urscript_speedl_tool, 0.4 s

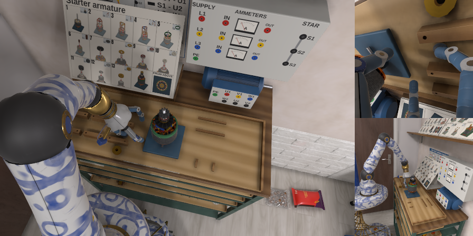R -120 751 363, 41 91 2, -50 20 84, 77, tips 0 -46 147, 41 23 147, -40 23 147. Base. Camera 797, 4 87 48, 100 -4 0

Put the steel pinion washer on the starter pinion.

speedl(in_tool([-0.033, -0.037, 0.021, 0.00, 0.00, 0.00]), a=5)
rq_move(116)
set_thumb([0.000, 0.000, 0.000])
set_index([0.000, 0.000, 0.000])
set_middle([0.000, 0.000, 0.000])
set_base([0.000, 0.000, 0.000])
